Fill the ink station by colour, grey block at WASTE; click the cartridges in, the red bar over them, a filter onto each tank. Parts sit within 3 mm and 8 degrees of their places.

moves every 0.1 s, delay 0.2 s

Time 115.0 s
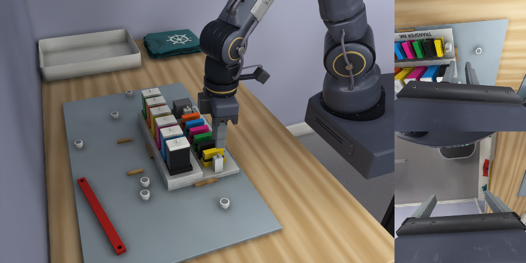C537 R609569528500600500406500466110e684505505 L511625413500600500518500402023e555511447

L494491496500503500513
L484486494500508500500
L468495489500517500500
L455510484500524500500
L448518481500526500500
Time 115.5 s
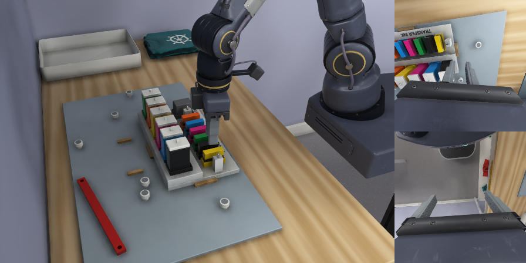C537 R609569527500600500406500466110e684505505 L505622411500600500509500400030e554512447

R501500500 L448519481500526501500
L448519481500527501500
L448519481500527501500
L449519481500527501500
L448519481500527501500
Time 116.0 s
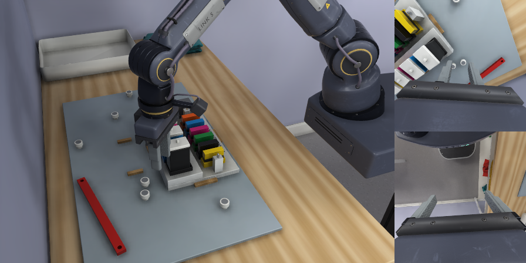C537 R609569528500600500406500466110e684505505 L477632402500600500460501408036e528530447

L451520482500525501500
L455521483500523501500
L463526486499520501500
L472531490499516501500
L484526494500510501500
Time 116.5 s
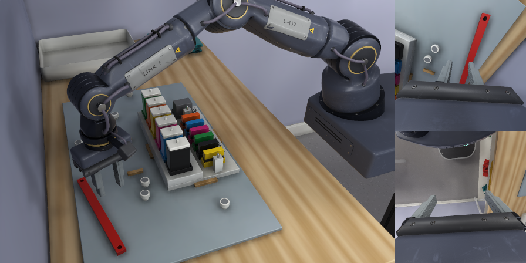C537 R609569528500600500406500466110e684505505 L450643393501600501423501436036e513557435

L494516497
L499505499
hold
hold
L501506501
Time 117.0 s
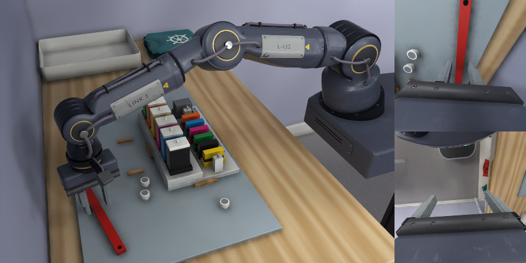C537 R609569528500600500406500466110e684505505 L444654390500600501416501446036e510575428

L501512502499500501500
L501512502
L501508501500500500473
L501504499
L501501499
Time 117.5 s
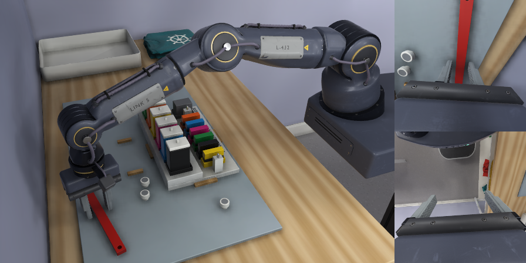C537 R609569528500600500406500466110e684505505 L444658391500600500416500446036e509576429

hold
hold
hold
L501497500
L502486501
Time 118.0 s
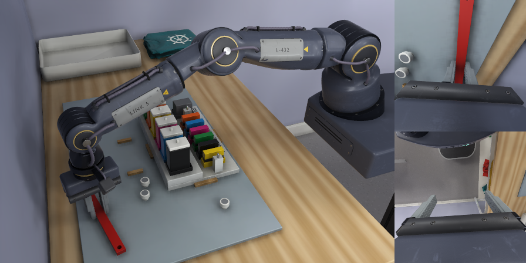C537 R609569528500600500406500466110e684505505 L444659391500600500416500446019e509578428

L504472502
L510459509500501500500
L518453517500502500500
L526454527500503500500
L533464534500504500500e520441533
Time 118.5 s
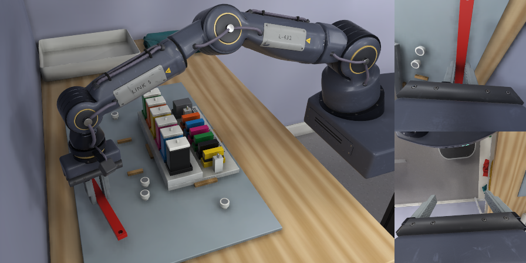C537 R609569528500600500406500466110e684505505 L446646394500600500415500447019e510568431

L538473538500504500500
L540479540500504499500
L541485540500504499500
L541488541500504499500
L542489542500504499500
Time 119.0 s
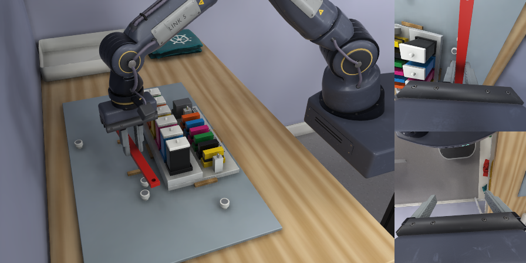C537 R609569528500600500406500466110e684505505 L465630413499600500412499453019e523535447

L542490542500505499500
L542492542500505499500
L541496541500504500500
L540507541501504500500
L537519537501504499500
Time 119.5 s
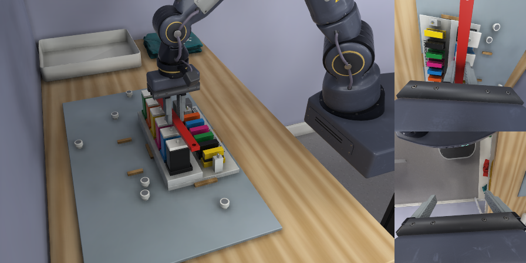C537 R609569528500600500406500466110e684505505 L488625436499600499408499461019e544517452

L526530527500503499500
L515534514
L506525505
L503514501
L502505499
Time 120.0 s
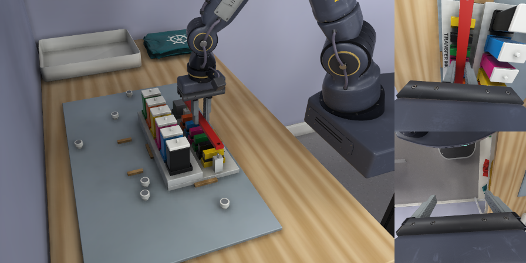C537 R609569528500600500406500466110e684505505 L502639450500600500406500465019e547514453

L501501499
hold
hold
L501503499500501500500
L501508499501501501500
L501510500
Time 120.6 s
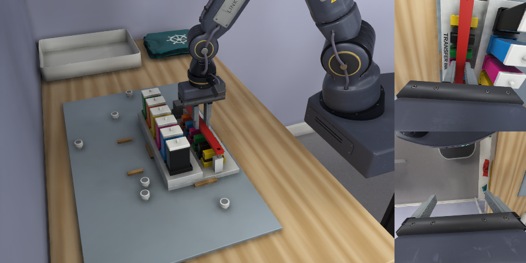C537 R609569528500600500406500466110e684505505 L502641450500600500406500465019e544516454

L501509500
L501508500500500500500
L501511500
hold
hold
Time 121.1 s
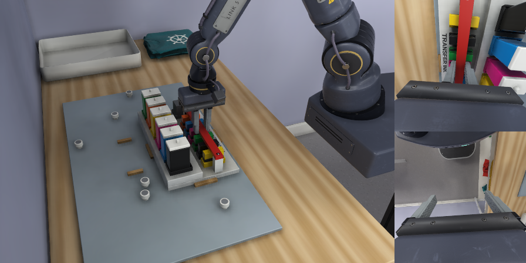C537 R609569528500600500406500466110e684505505 L502645450500600501406500466019e541518455

hold
L501505500
L501501500500500500511
L501500500
hold
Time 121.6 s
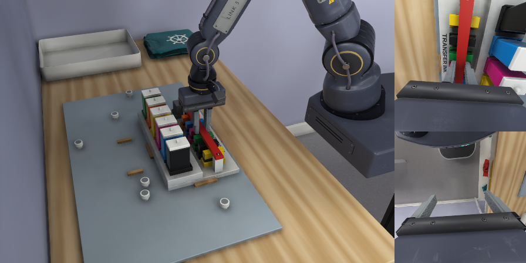C537 R609569528500600500406500466110e684505505 L502645450500600501406500466019e541519455

hold
hold
hold
L501497499
L502487497
L503477492500499500500
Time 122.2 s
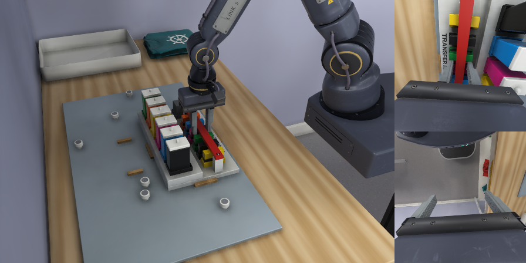C537 R609569528500600500406500466110e684505505 L502645450500600501406500466030e541519455

L508476475500495500500
L512483457500492500508
L514493447500490500500
L514504446500490500500
L514509445500490500500
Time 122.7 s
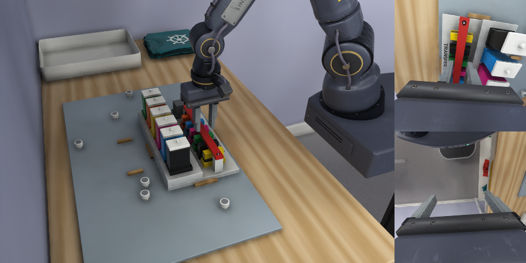C537 R609569528500600500406500466110e684505505 L504636440499600501408500460030e549514450

L515510444499490500500
L515511445499491500500
L514513447500491500500
L512520459500492500500
L509525470499494500500
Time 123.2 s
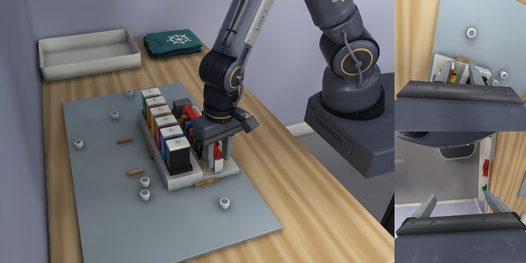C537 R609569528500600500406500466110e684505505 L511641409500600500418500443038e542519444

L504520485
L502512495
L501505500
hold
hold
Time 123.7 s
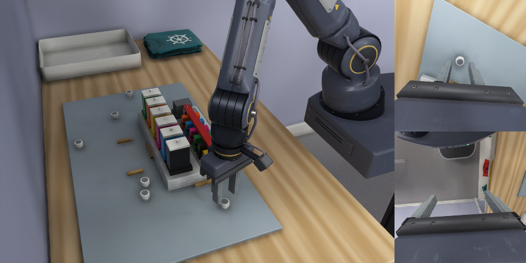C537 R609569528500600500406500466110e684505505 L514651396500600500423500436038e532528437

hold
L501507500500499500500
L501514501
L500515500
L500511500
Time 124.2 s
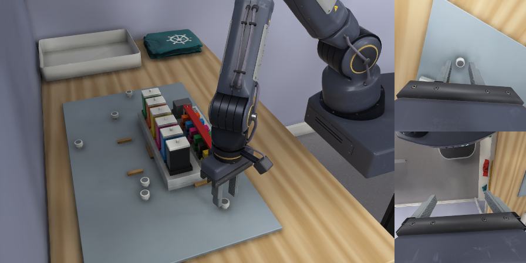C537 R609569528500600500406500466110e684505505 L515654396500600500423500436038e531529436

L501506500
hold
hold
L501499500500499500472
hold
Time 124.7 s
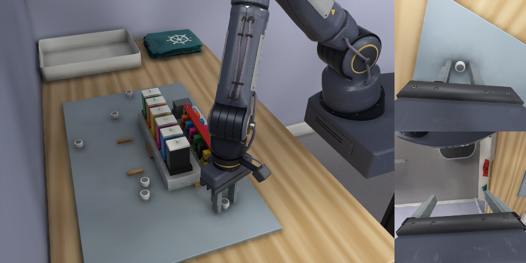C537 R609569528500600500406500466110e684505505 L514658396500600500423500436038e529532434

hold
hold
hold
hold
hold
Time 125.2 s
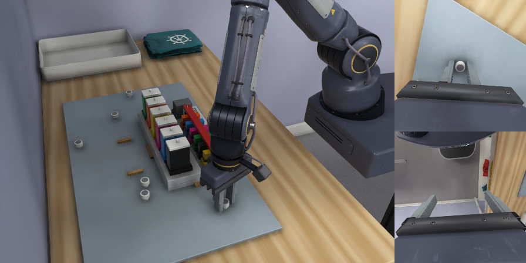C537 R609569528500600500406500466110e684505505 L514658396500600500424500435021e529532434

hold
L501497500
L501489500
L499478502
L494466507
L487459512
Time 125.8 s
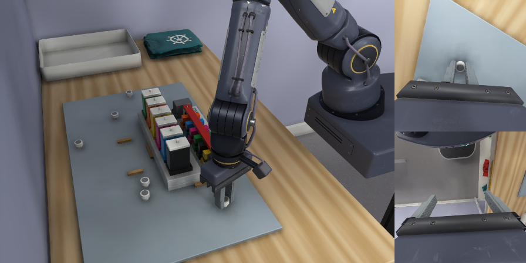C537 R609569528500600500406500466110e684505505 L514655396500600500424500435020e530531435

L480459517
L476464522
L473468525
L471470526
L470472526
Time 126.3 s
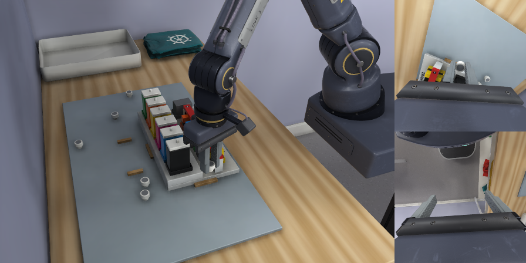C537 R609569528500600500406500466110e684505505 L504634405500600500424500435020e540520444

L471475526
L476488522501501501500
L482502516
L491509508
L498508503
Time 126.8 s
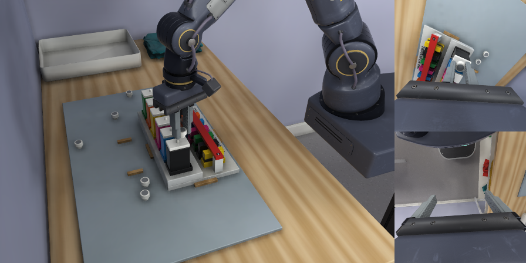C537 R609569528500600500406500466110e684505505 L489624418500600500423500436020e544517449

L502504500
hold
hold
hold
L500501500
L500503500500500499500
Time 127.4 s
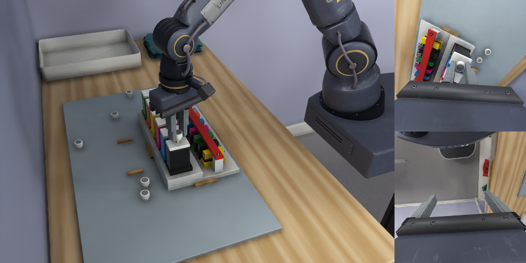C537 R609569528500600500406500466110e684505505 L488627420499600500423500436020e541518449

L500506500
L501507500
L502507499
L502507499
L502511500
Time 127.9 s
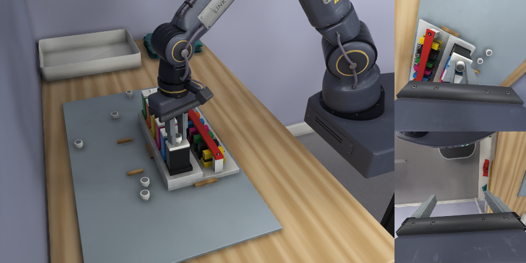C537 R609569528500600500406500466110e684505505 L487629420500600500423500436020e539520450

L502514500
hold
hold
hold
L501507500
L501502500499500499512
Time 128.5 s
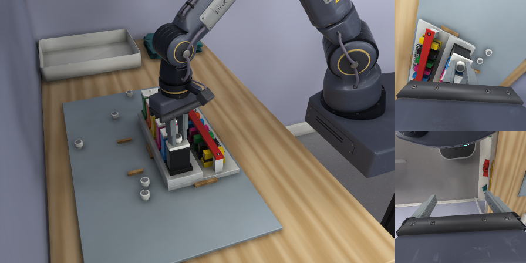C537 R610569528500600500406500466110e684505505 L487630420499600500424500436020e539520449

L501501500
hold
hold
hold
L502499499
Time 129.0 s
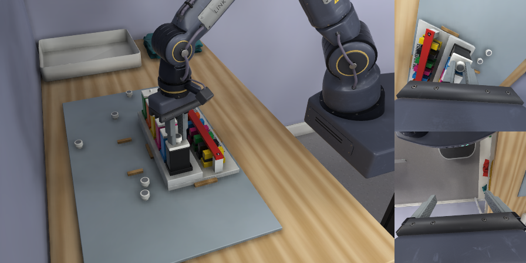C537 R609569528500600500406500466110e684505505 L487630420500600500423500436026e539520450

L502496499
L501487499
L499478498
L491471491
L481472482501500500506
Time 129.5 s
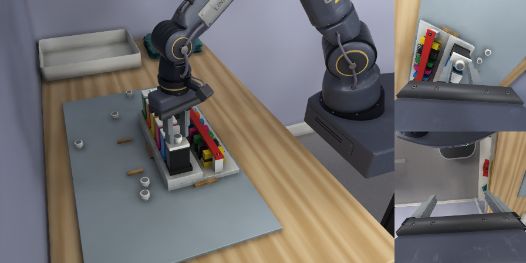C537 R609569528500600500406500466110e684505505 L487627420500600499424500436032e540519450

L474492475e476518500
L471515472500500500500
L474531475
L480540480
L486545486
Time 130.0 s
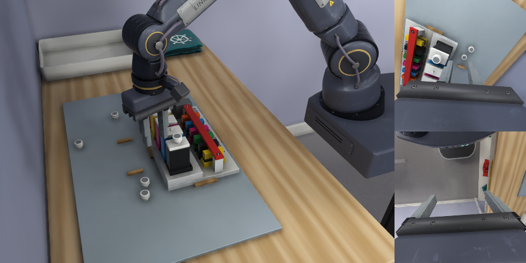C537 R609569528500600500406500466110e684505505 L475623409501600500424501436036e533525449

L491546490
L496541494
L499533498
L501521499
L501511500
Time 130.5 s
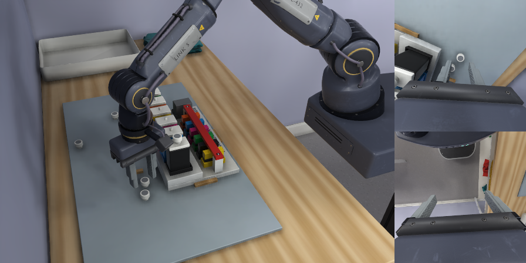C537 R609569528500600500406500466110e684505505 L468647403501600500424501436038e519542444

L501504500
hold
hold
hold
L501506500
L501514500
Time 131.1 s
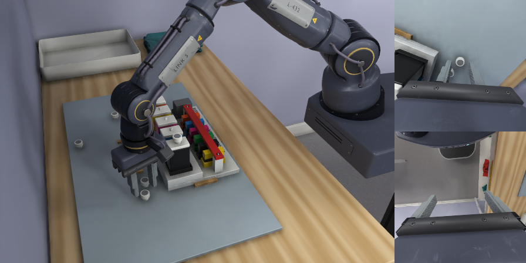C537 R609569528500600500406500466110e684505505 L468652403500600500424500436038e517546443

L501515500500500501500
L501510500
L502505500
hold
L501499500
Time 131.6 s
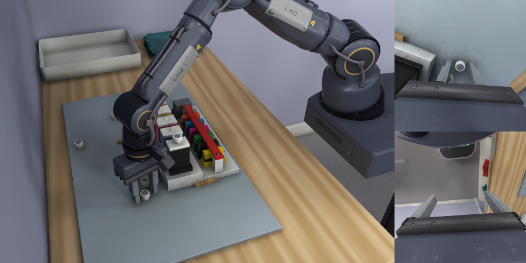C537 R609569528500600500406500466110e684505505 L468658403500600500424500436038e515549442

L500499500500500500472
hold
hold
hold
hold
hold
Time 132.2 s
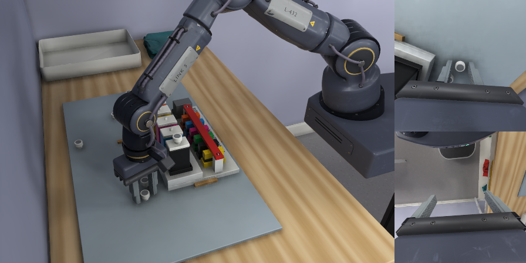C537 R609569528500600500406500466110e684505505 L468658403500600500424500436028e515549442

L501497500
L502488500
L502476500
L503462503
L504451507
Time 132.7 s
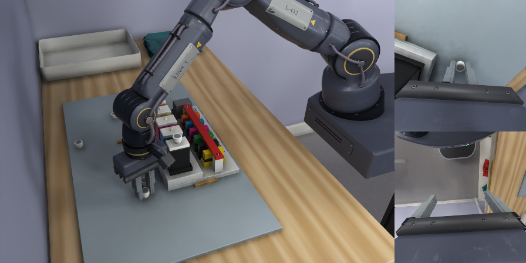C537 R609569528500600500406500466110e684505505 L468655403500600500424500435020e515548442

L508449513
L511453521e523469516
L516459529
L519466535
L522473540
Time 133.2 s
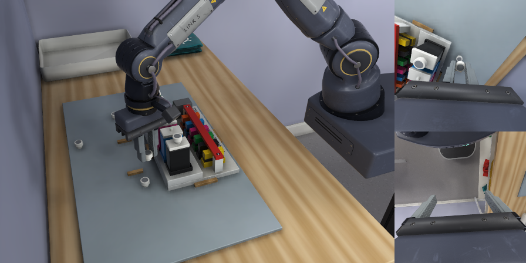C537 R609569528500600500406500466110e684505505 L472630410499600500424499436020e526532448

L523482542
L519499533
L512514522
L506516511
L502510504
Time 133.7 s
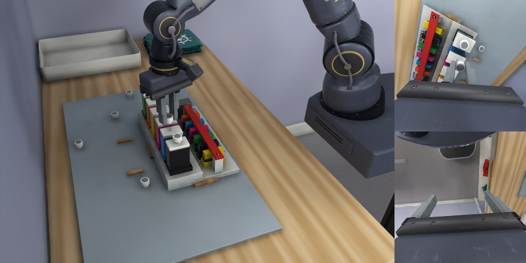C537 R609569528500600500406500466110e684505505 L483622430499600500424499436020e542518453

L502504500
L502501499
hold
hold
L500501500
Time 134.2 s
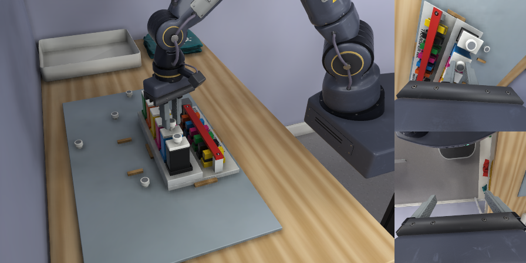C537 R609569528500600500406500466110e684505505 L483627432500600500424500436020e541519454

L500503500
L500505500
L501506500
L501507500
L501507500501500500500
L501510500
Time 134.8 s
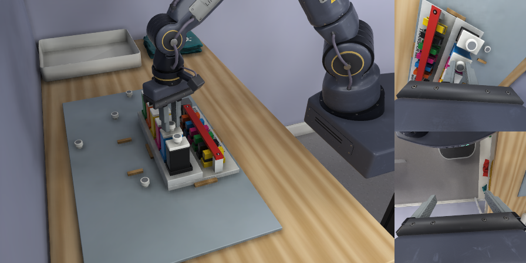C537 R609569528500600500406500466110e684505505 L483629432500600500423500436020e539520454

L501513500
L501514500
L501513500
hold
hold
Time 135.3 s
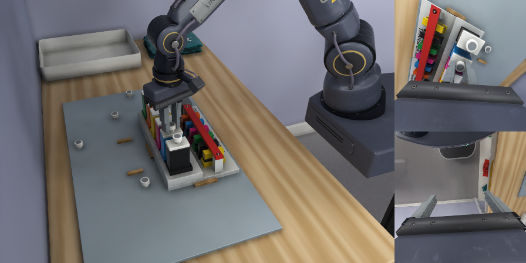C537 R610569528500600500406500466110e684505505 L483629432499600501424500435020e538520454

L501507500
L501502500500501499512
L501500500
L501500500500500500500
hold
L502497500
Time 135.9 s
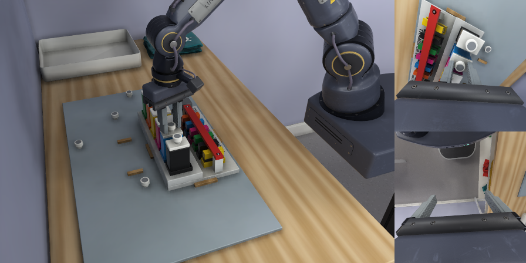C537 R609569528500600500406500466110e684505505 L483630432500600500423500436032e539520454

L502488500
L500478498500499500500
L495471492500496500500
L489473485500492500506
L482495478500489500500
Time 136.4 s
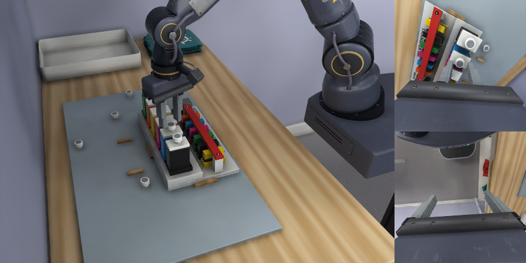C537 R609569528500600500406500466110e684505505 L483624431500600500424500435032e541518453

L477519473500487500500
L476532470500486500500
L478535472500487501500
L485539480500490501500
L491543487500492501500
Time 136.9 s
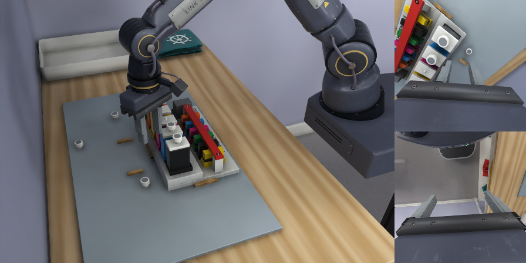C537 R609569528500600500406500466110e684505505 L471629418501600500441501419038e530527453

L496541493500495501500
L499535498500497500500
L501522500
L501512500
L501504499
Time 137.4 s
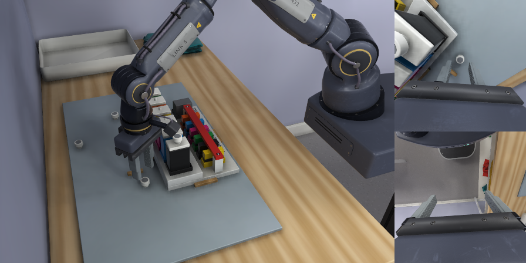C537 R609569528500600500406500466110e684505505 L467650414501600501450501413038e518543450

hold
hold
L502506501499500501500
L502513501
L501515500
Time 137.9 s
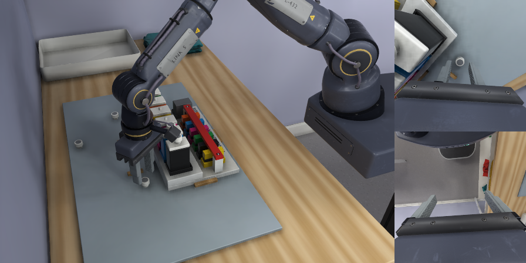C537 R609569528500600500406500466110e684505505 L467652413500600500450500413038e517545449

L501511499
L501505500
hold
hold
L502499500500500500472
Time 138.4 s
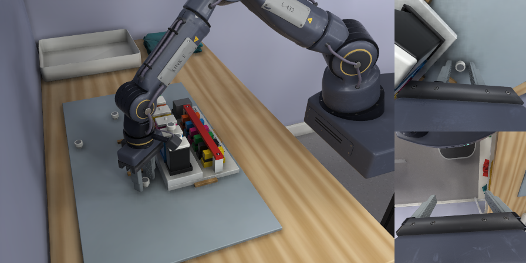C537 R609569528500600500406500466110e684505505 L467658414500600500450499413038e515548449

hold
hold
hold
hold
hold
L501493500
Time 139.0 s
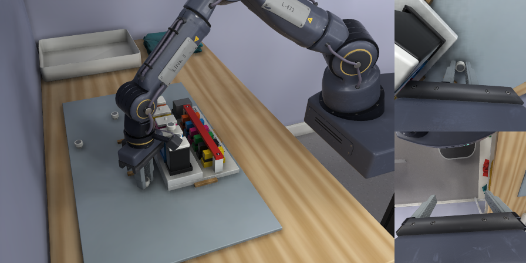C537 R609569528500600500406500466110e684505505 L467658414500600500450500413020e515548449

L501483500e504492505
L501469502
L503456504
L505449510
L508450517
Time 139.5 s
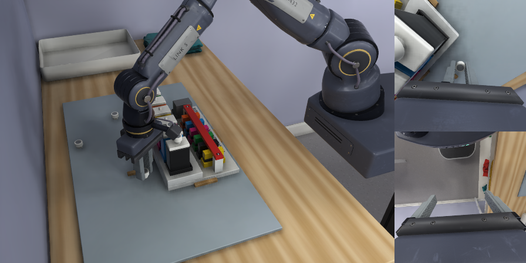C537 R609569528500600500406500466110e684505505 L467648414499600500450499413020e517544451

L511456525
L514462533
L516470539
L518476544
L517490539
